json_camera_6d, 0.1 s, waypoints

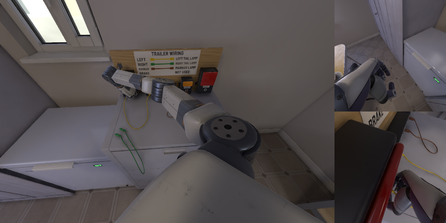R -280 -119 810, -38 34 86, 92 26 31, 10, tips 17 30 107, 17 65 108, 7 44 73, -10 40 63, -22 40 57. L -548 334 195, 14 38 92, 99 -8 -12, 10, tips 17 -29 107, 17 -65 108, 7 -44 74, -10 -40 66, -21 -39 60. Base. Head -53 46. Camera 546, 0 -70 -72
{"right": {"position": [-0.280, -0.119, 0.810], "rotation": [0.122, -0.903, 0.412, 0.915, 0.263, 0.305], "gripper": 0.010, "thumb": [0.017, 0.030, 0.107], "index": [0.017, 0.065, 0.108], "middle": [0.007, 0.044, 0.073], "ring": [-0.010, 0.040, 0.063], "little": [-0.022, 0.040, 0.057]}, "left": {"position": [-0.548, 0.334, 0.195], "rotation": [-0.024, -0.924, 0.382, 0.990, -0.077, -0.122], "gripper": 0.010, "thumb": [0.017, -0.029, 0.107], "index": [0.017, -0.065, 0.108], "middle": [0.007, -0.044, 0.074], "ring": [-0.010, -0.040, 0.066], "little": [-0.021, -0.039, 0.060]}, "base": [0.000, 0.000, 0.000], "head": [-0.923, 0.799]}

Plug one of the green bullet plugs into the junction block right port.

{"right": {"position": [-0.275, -0.111, 0.775], "rotation": [0.012, -0.910, 0.415, 0.921, 0.172, 0.349], "gripper": 0.010, "thumb": [0.016, 0.029, 0.107], "index": [0.017, 0.065, 0.108], "middle": [0.007, 0.044, 0.074], "ring": [-0.010, 0.040, 0.064], "little": [-0.022, 0.040, 0.058]}, "left": {"position": [-0.548, 0.334, 0.194], "rotation": [-0.024, -0.924, 0.383, 0.990, -0.076, -0.122], "gripper": 0.011, "thumb": [0.017, -0.029, 0.107], "index": [0.018, -0.065, 0.108], "middle": [0.007, -0.044, 0.074], "ring": [-0.010, -0.040, 0.066], "little": [-0.021, -0.039, 0.060]}, "base": [0.000, 0.000, 0.000], "head": [-0.912, 0.797]}
